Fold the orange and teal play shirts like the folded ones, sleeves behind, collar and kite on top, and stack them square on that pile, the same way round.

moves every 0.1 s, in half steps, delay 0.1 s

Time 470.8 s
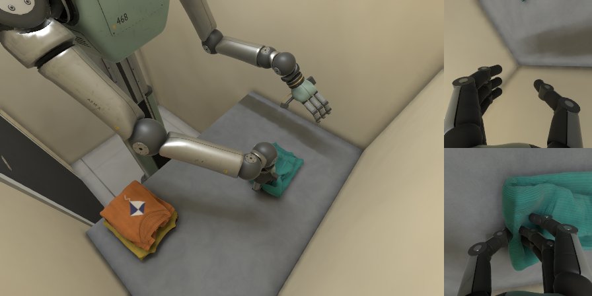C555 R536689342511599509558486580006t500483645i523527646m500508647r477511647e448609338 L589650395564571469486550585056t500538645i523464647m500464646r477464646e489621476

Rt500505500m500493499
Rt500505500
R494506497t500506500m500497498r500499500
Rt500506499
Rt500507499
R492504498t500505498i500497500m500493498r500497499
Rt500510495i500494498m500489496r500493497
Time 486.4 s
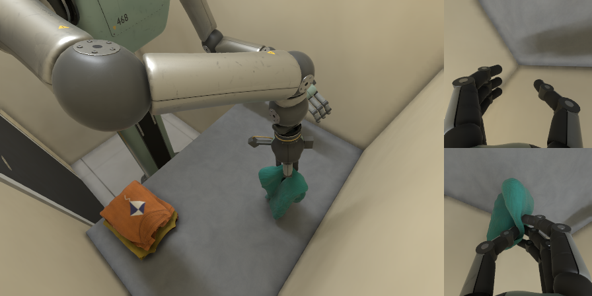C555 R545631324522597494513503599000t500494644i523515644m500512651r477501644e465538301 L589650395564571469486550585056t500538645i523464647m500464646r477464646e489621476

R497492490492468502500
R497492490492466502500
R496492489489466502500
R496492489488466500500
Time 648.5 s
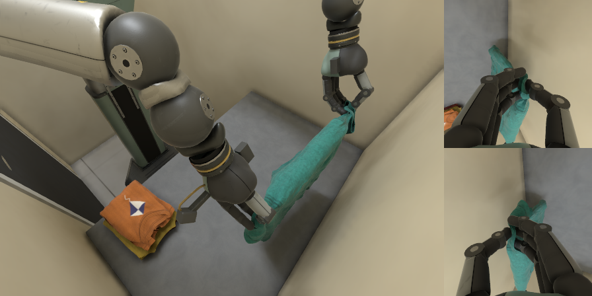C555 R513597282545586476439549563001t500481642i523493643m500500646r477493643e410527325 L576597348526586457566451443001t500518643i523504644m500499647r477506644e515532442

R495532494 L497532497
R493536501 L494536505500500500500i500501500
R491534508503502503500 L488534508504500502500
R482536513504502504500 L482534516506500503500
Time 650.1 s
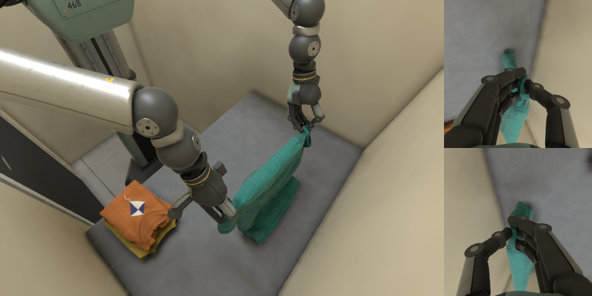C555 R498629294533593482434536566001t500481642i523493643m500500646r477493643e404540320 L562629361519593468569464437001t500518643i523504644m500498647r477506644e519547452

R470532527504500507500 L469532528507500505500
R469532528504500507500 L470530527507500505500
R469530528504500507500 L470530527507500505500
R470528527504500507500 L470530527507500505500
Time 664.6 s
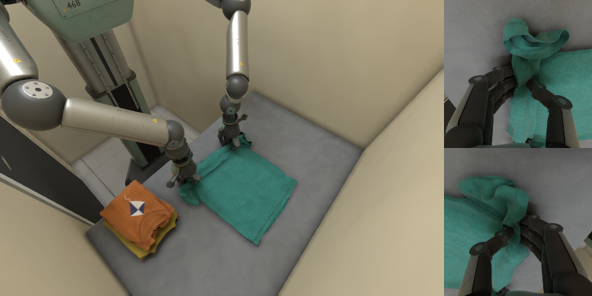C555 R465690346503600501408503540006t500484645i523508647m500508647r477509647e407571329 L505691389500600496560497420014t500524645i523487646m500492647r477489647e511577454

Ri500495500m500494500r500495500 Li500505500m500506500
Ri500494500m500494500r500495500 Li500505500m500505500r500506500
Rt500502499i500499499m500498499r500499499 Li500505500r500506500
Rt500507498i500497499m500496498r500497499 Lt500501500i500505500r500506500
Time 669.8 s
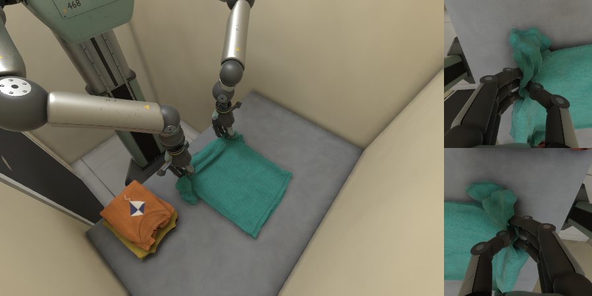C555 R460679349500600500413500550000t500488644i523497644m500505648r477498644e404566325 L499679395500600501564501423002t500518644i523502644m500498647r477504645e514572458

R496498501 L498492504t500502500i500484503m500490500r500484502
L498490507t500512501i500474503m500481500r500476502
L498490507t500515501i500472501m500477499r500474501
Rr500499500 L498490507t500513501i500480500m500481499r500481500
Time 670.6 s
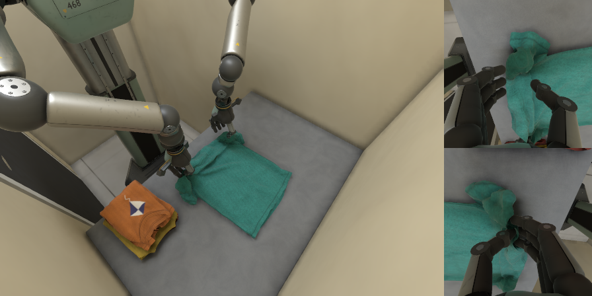C555 R460679349500600500413500550000t500488644i523497644m500506648r477498644e404566324 L499676397500600500564500423043t500532645i523470647m500471647r477471646e516571460

hold
hold
hold
R499504501 L493498495500498500500t500498500i500502500m500503500r500502500
R499508501 L489498488t500496500i500505500m500505500r500505500
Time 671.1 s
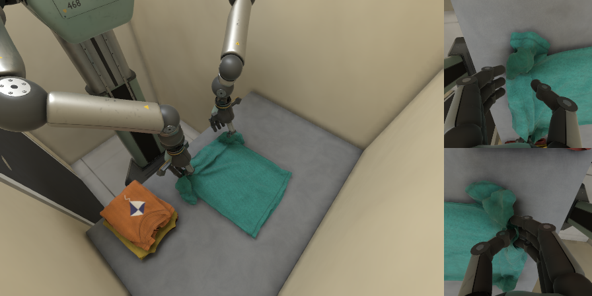C555 R460679349500600500413500550000t500488644i523497644m500506648r477498644e404566324 L499676397500600500564500423044t500532645i523470647m500470647r477470646e516570461

R497512500 L485500484497496500500m500505500
R497512500 L483502481497496500500t500496500i500505500m500505500r500505500
R497512500500500497500 L483502481497494500500t500496500i500505500m500505500r500505500
R497512500 L484502479t500496500i500505500m500505500r500505500
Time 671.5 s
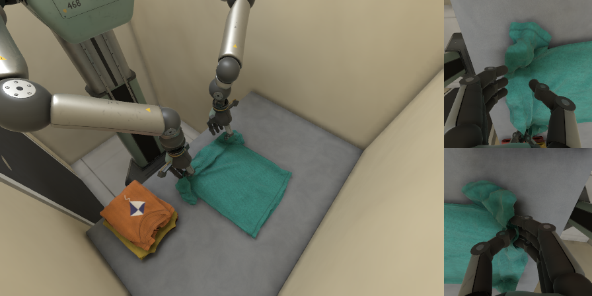C555 R460681349500600500413500550000t500488644i523497644m500506648r477498644e404567325 L496676393500600499566499425035t500528645i523475647m500476647r477475646e515572458

R497512500 L485504481499494499500t500496500i500505500m500505500r500505500
R500512500499498499500 L487506482499494499500t500496500i500505500m500505500r500505500
R501512499 L489508485497494500500t500496500i500505500m500505500r500505500
R502510496 L491508487t500496500i500505500m500505500r500505500
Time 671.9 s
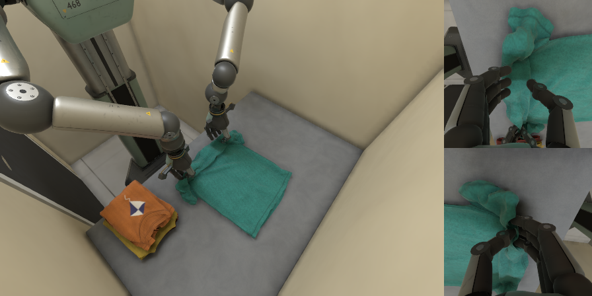C555 R460685349501600499413502549000t500488644i523497644m500506648r477498644e404569326 L493678389501600498569498428025t500524645i523481647m500481647r477481646e513573454

R503510494500500497500 L492512491500496500500t500496500i500505500m500505500r500505500
R505510493 L492516491500496500500t500496500i500505500m500505500r500505500
R506508492 L491518490t500496500i500505500m500505500r500505500
R508506490 L493520493t500496500i500504500r500504500
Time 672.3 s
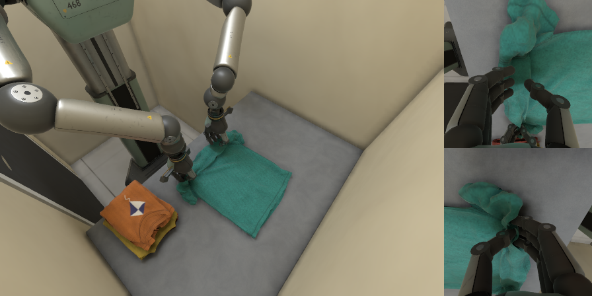C555 R462687347502600499413502549000t500488644i523497644m500506648r477498644e404570327 L492681386500600497571498430015t500520645i523486647m500487647r477486646e511575452

R509506492 L495522494500498500500t500496500i500503500
R508504490 L496522496t500496500
R508504490 L496520498499498499500t500496500
R506504492 L497518500t500496500
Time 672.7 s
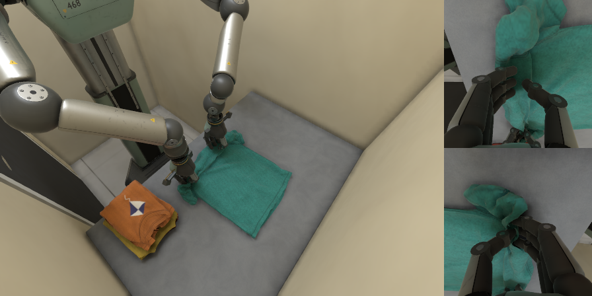C555 R464688345503600499413503549000t500488644i523497644m500506648r477498644e405571328 L491686385500600497572498431008t500515645i523490647m500490647r477490646e509578450

R502502496499500499500 L497508500500498500500t500498499i500502499m500502499r500502499
L500502500t500500501i500501500m500501500r500501500
L499498501t500499500
R499498501 Lt500496498i500502499m500502499r500502499
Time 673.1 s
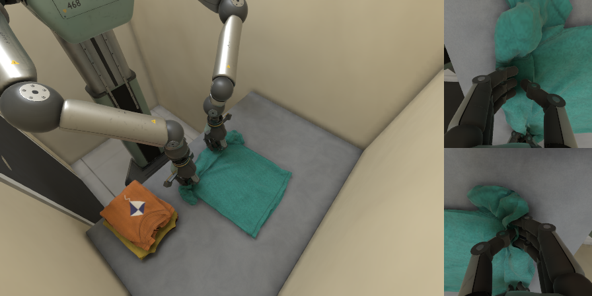C555 R465689344503600499413503549000t500488644i523497644m500506648r477498644e406571328 L491688385501600497573498432005t500513645i523491646m500491646r477491646e508579449

Lt500499500i500499500m500499500r500499500
Lm500499500
Lt500500501r500499501
R496498501t500505498i500506502m500496498r500505501 L499502499t500500501
R494496503500502500500t500493500i500520503m500510499r500518502 L499508499
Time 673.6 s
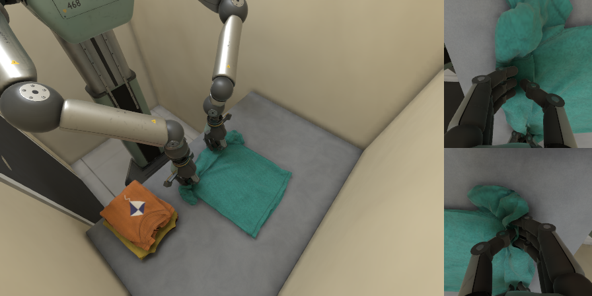C555 R465689344503600499413503549000t500488644i523497644m500506648r477498644e406571328 L491688385501600497573497431004t500512645i523490646m500490646r477490646e508579449

R493494504t500484501i500525503m500520499r500524502 L499510499
R494492505t500482501i500520501m500522499 L500508500499502499500
R493490507i500516501m500516500r500517501 L501504499
R493490507t500493500i500510500r500510500 L503500497
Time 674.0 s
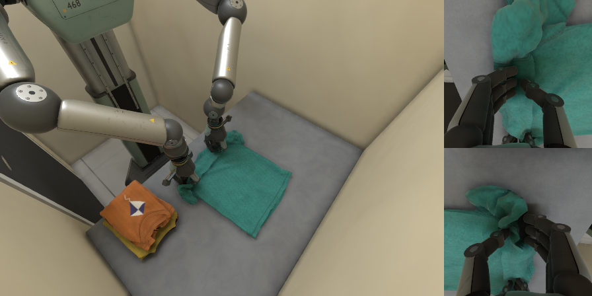C555 R464688345503600499413503549031t500475645i523520646m500524647r477520646e405571328 L491690384501600497572497431004t500512645i523490646m500490646r477490647e507580449

R491490505501500499500m500502500 L507498493
R494490505 L509498492
R496488504 L509498489
R496488504 L511498488
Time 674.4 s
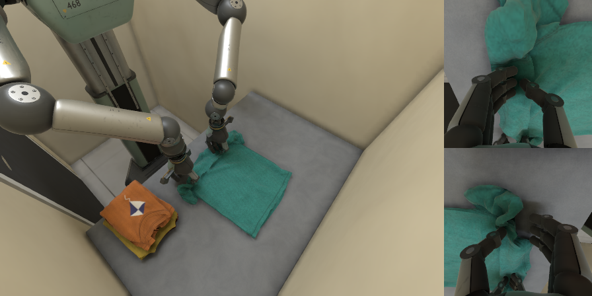C555 R462686346504600500413503550040t500471645i523528647m500528647r477528646e403570326 L493690382501600496572497431004t500512645i523490646m500490646r477490647e507580448

R494488503500502500500 L512498489
R496488501 L512498489
R497488503 L512498489
R497488503 L512498489
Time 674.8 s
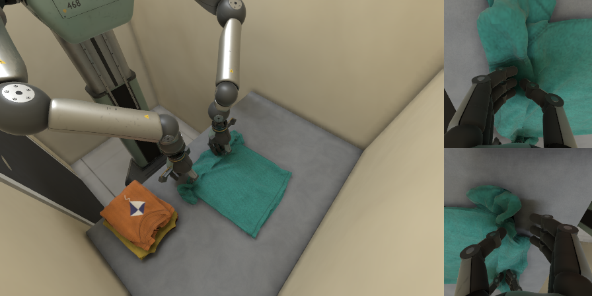C555 R462684346504600500414503550040t500470645i523528647m500528647r477528646e403569325 L496690380501600496572497431004t500512645i523490646m500490646r477490647e506580446

R497486503500502500500 L512498489
R499486501 L509498489
R499486501500502500500 L509498489
R499486501 L509496492
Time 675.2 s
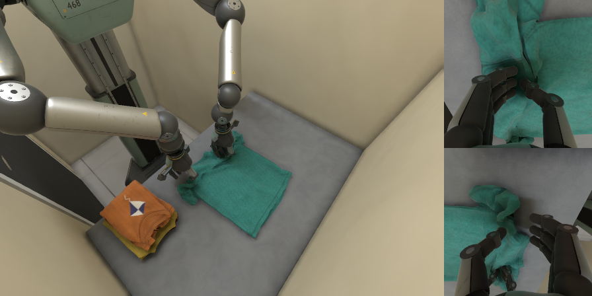C555 R462681347504600500414503551040t500470645i523528647m500528647r477528646e402568324 L499690377501600496572497431004t500512645i523490646m500490646r477490647e505579443

R499486501 L510496493
R499488501500502500500 L507498493
R497488503 L507498493
R497488503 L507498493
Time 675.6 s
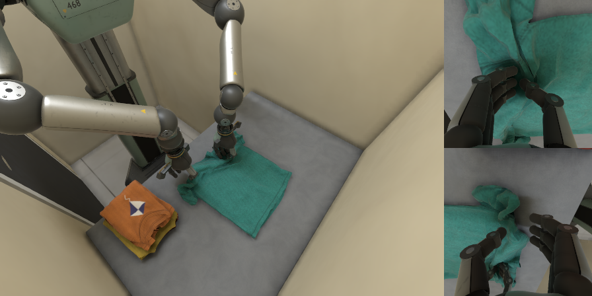C555 R462679347504600500415503552040t500470645i523528647m500528647r477528646e402566323 L501690375501600496572497431004t500512645i523490646m500490646r477490647e505579441

R499490501 L505498493
R499492501 L504498496
R499494501 L503498497
hold
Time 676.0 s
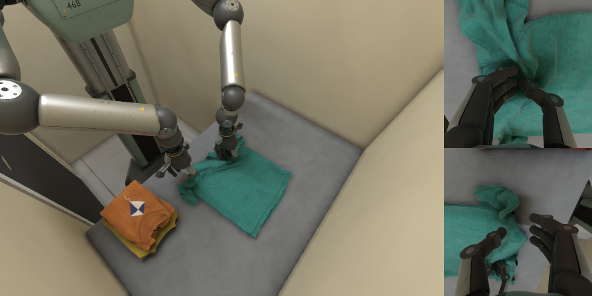C555 R462677347504600500415503552040t500470645i523528647m500528647r477528646e402565323 L502690374501600496572497431004t500512645i523490646m500490646r477490647e504579440

hold
hold
L501498499
L504498496
L506496492
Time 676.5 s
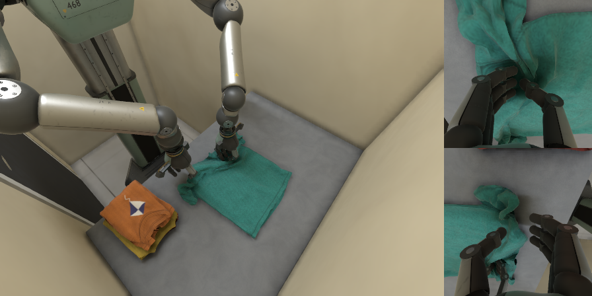C555 R462677347504600500415503552040t500470645i523528647m500528647r477528646e402565323 L503690373501600496572497431004t500512645i523490646m500490646r477490647e504579439

L508496490
L509496489500498500500
L512498489
L512498489
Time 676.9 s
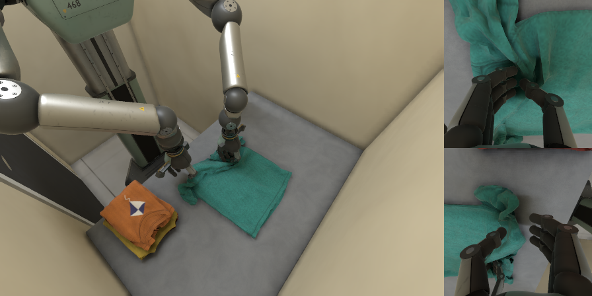C555 R462677347504600500415503552040t500470645i523528647m500528647r477528646e402565323 L505690371501600497573497431004t500512645i523490646m500490646r477490647e502578437

L509498489
L509496489
L509496489
L508496490
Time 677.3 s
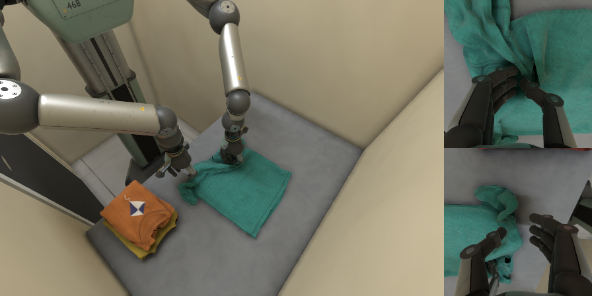C555 R462677347504600500415503552040t500470645i523528647m500528647r477528646e402565323 L508690368501600497573497431004t500512645i523490646m500490646r477490647e500578434

L506498495
hold
hold
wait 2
L499498501
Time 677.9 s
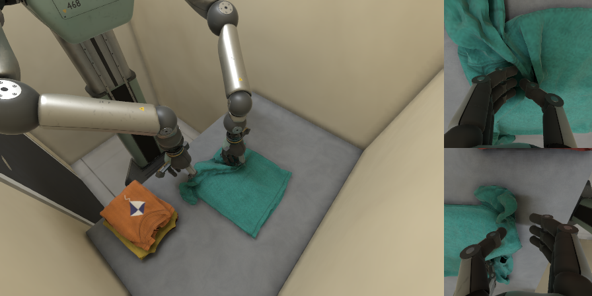C555 R462677347504600500415503552040t500470645i523528647m500528647r477528646e402565323 L509690366501600497573497431004t500512645i523490646m500490646r477490647e499578432

hold
hold
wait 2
L498486504t500502500i500498500m500498500r500498500
L497474506t500506500i500494500m500494500r500494500
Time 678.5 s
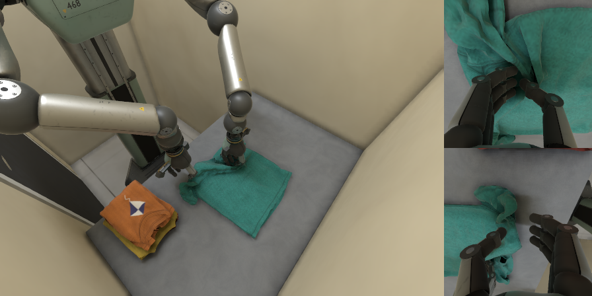C555 R462677347504600500415503552040t500470645i523528647m500528647r477528646e402565323 L509690366501600497573497431004t500512645i523490646m500490646r477490647e499578431

L497468506t500509500i500491500m500491500r500491500
L494470508t500511500i500489500m500489500r500489500
L492470510t500512500i500489500m500489500r500489500
L491470511
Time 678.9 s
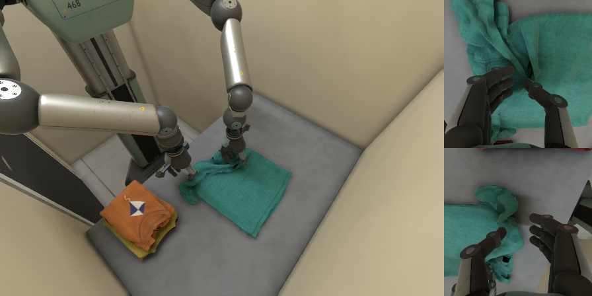C555 R462677347504600500415503552040t500470645i523528647m500528647r477528646e402565323 L508684367501600496573497431019t500519645i523482646m500482646r477483647e503575434

L485472513t500505500
L482476516
L479478519
L478480520
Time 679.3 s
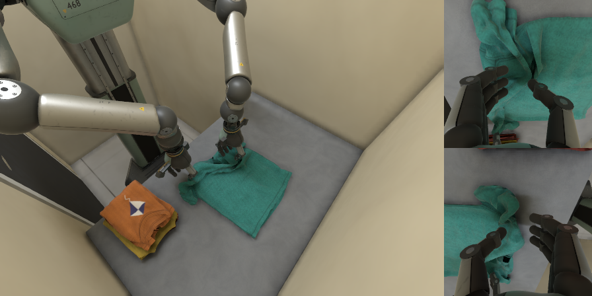C555 R462677347504600500415503552040t500470645i523528647m500528647r477528646e402565323 L506678370501600496573497431034t500527645i523475646m500475646r477475647e506573438

L475484520
L473488521
L472490523e508494509
L478492520
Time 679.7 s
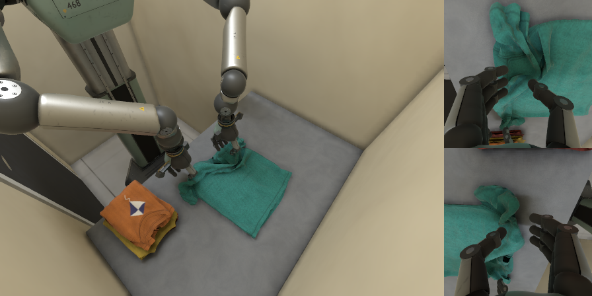C555 R462677347504600500415503552040t500470645i523528647m500528647r477528646e402565323 L501675374501600496573497431034t500527645i523475646m500475646r477475647e509572443

L485496511
hold
R497498500
L499498501
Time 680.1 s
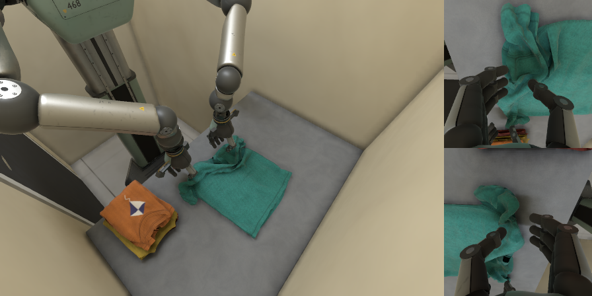C555 R462677347504600500415503552040t500470645i523528647m500528647r477528646e402565323 L498674376501600496573497431034t500527645i523475646m500475646r477475647e510571445

R499498501t500501500i500498500m500498500r500499500 L499498501t500498500i500501500m500501500r500502500
R501498504t500505500i500495500m500495500r500495500 L501502499t500494500i500505500m500505500r500505500
R503500506499500499500t500508500i500492500m500491500r500492500 L503506494t500491500i500508500m500508500r500509500
R503502506t500511500i500489500m500489500r500489500 L502510493t500489500i500511500m500511500r500511500
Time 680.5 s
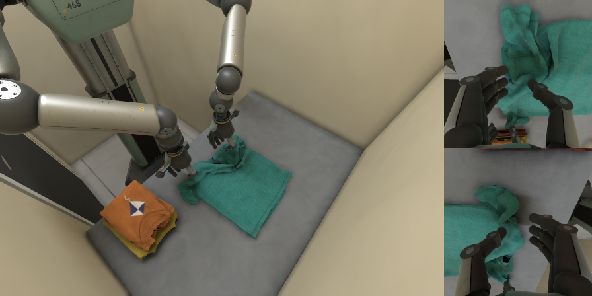C555 R462677347504600500415503552037t500471645i523526647m500526647r477527646e402565323 L498675376501600496573497432032t500525645i523476646m500476646r477476647e510572444

R501502507499498499500t500511500i500488500m500488500r500488500 L502510493t500494500i500511500m500511500r500507500
R502500509t500506500i500496500m500499500r500496500 L502512493t500494500i500505500m500505500r500506500
R505500509500496500500t500504499i500498499m500497499r500498499 L505512493t500498500r500501500
R505502509t500501500i500499500m500498500r500499500 L502512493497502500500t500495498i500501499m500501499r500503499
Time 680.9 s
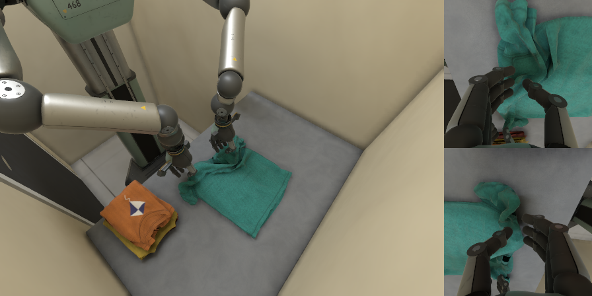C555 R463677348504600499414504551015t500482645i523515647m500515647r477515647e402566323 L499677374501600497573497431012t500516645i523487647m500487647r477486647e508573442

R504502507499498499500t500504500i500495500m500495500r500496500 L500514494t500498500i500501500m500501500r500502500
R505502509499498499500i500496500 L500516497t500497499i500501500m500501500r500502500
R507502510499496499500t500500501i500499500m500499500r500501500 L500516500t500494498i500503499m500503499r500503499
R507504510500496500500t500505498i500498499m500497499r500498499 L499520501t500499500i500501500m500501500r500501500
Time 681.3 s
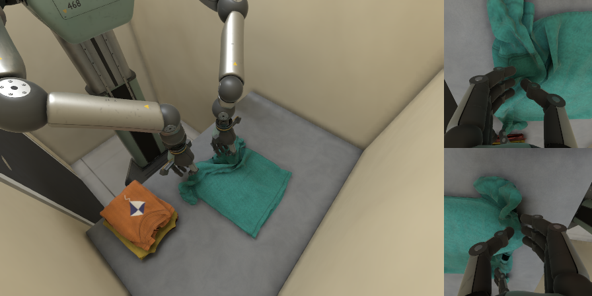C555 R464678350505600499413505550010t500485645i523512646m500513647r477513646e404566325 L500681373501600496572496431008t500513645i523488646m500488646r477488647e507574441

R505504509500496500500t500501500i500499500m500499500r500499500 L499524501t500499500r500501500
R505504509500494500500t500502499r500499500 L499524501t500496499i500502500m500502500r500503500
R507504510t500506498i500497499m500497499r500498499 L499522501t500502501i500500501m500500501r500499500
R505504509500496500500t500510496i500495498m500494498r500495498 L497518503t500502501r500499500
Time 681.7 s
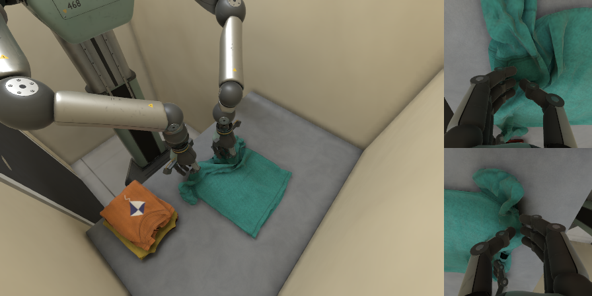C555 R466679351505600499411505546006t500487644i523511646m500511646r477512646e406567326 L500686372501600495572496431004t500511644i523489646m500489646r477490646e505577440

R504504507500494500500t500510496i500495498r500495498 L497512503
R503504506t500497502i500502501m500502501r500502501 L497506506
R503504506499496499500t500494503r500502502 L495502510499502499500
R501504504499494499500 L491498517
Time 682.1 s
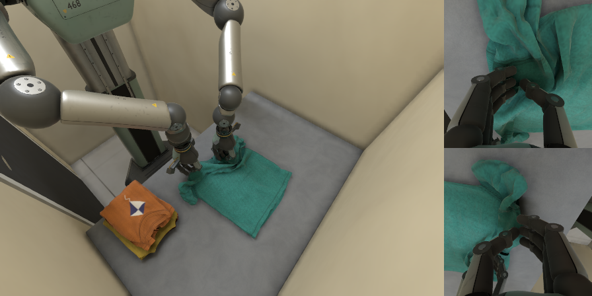C555 R467681353505600499410505543000t500493642i523507645m500508646r477509645e408568328 L500689373501600495572496431006t500512645i523489647m500489647r477489646e504579440

R500504506500494500500 L488498522500502500500
R500504506500496500500 L486498526500504500500
R500504503500496500500 L486500526
R500504503500496500500 L486500523500502500500
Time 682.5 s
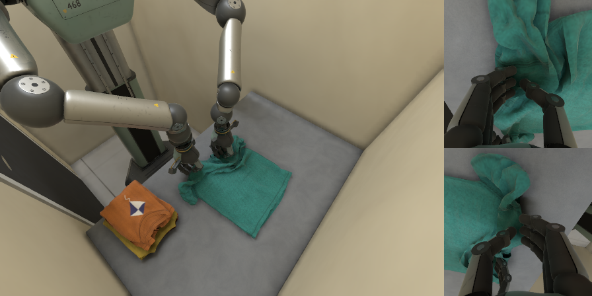C555 R468682354505600499408505540004t500488645i523511646m500510646r477511647e408568329 L498689377501600495571496429006t500512645i523489647m500489647r477489646e506579444

R500504503500496500500 L489500521500504500500
R500506503499496499500 L491498519500504500500
R497506503499496499500 L489498518500504500500
R497506503 L492500518500504500500
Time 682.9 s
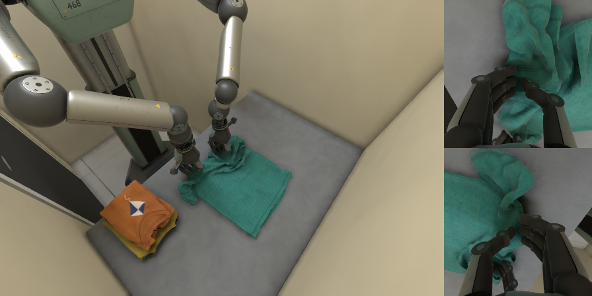C555 R468683354505600499407505537005t500488645i523511646m500511647r477511647e409569330 L495689381501600495569495428006t500512645i523489647m500489647r477489646e508579448

R498508504500498500500 L491500517500504500500
R498508504 L492498515501504499500
R499508501500498500500e510500508 L492498515501504499500
R497506500500498500500 L494498514500504500500
